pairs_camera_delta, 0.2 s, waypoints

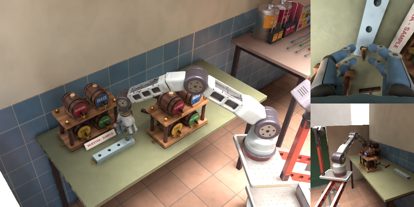R -159 169 1773, -1 77 63, -83 -36 42, 27, tips 19 -22 147, 18 22 146, -18 21 147, -18 -22 146. Base. Camera 1329, 0 -78 -63

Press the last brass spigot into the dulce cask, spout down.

position x=+0 y=+1 z=+1 rotation rx=+0.0 ry=+0.1 rz=+0.1 grip=-1 index index_x=+0 index_y=+0 index_z=+0 middle middle_x=+0 middle_y=+0 middle_z=+0 ring ring_x=+0 ring_y=+0 ring_z=+0
